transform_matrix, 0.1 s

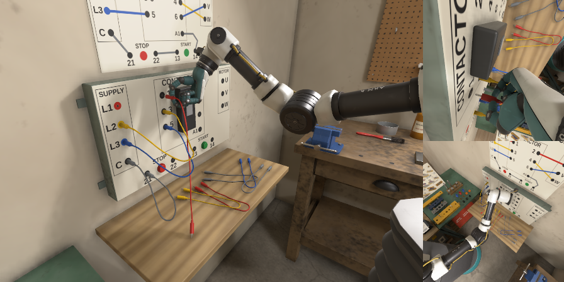R 634 -454 381, 83 49 -25, -18 -19 -97, 1, tips 17 35 106, 19 56 108, 7 45 63, -10 43 56, -22 42 51. Base. Camera 421 235 549, 11 -91 -41, -99 -11 -2
matrix: 0.519 -0.183 0.835 0.634 -0.852 -0.187 0.489 -0.454 0.067 -0.965 -0.253 0.381; gripper: 0.001; thumb: 0.017 0.035 0.106; index: 0.019 0.056 0.108; middle: 0.007 0.045 0.063; ring: -0.010 0.043 0.056; little: -0.022 0.042 0.051
base: 0.000 0.000 0.000

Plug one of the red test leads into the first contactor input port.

matrix: 0.516 -0.184 0.837 0.643 -0.854 -0.184 0.486 -0.459 0.064 -0.966 -0.252 0.382; gripper: 0.000; thumb: 0.019 0.049 0.098; index: 0.022 0.041 0.098; middle: 0.007 0.044 0.063; ring: -0.011 0.042 0.056; little: -0.021 0.042 0.051
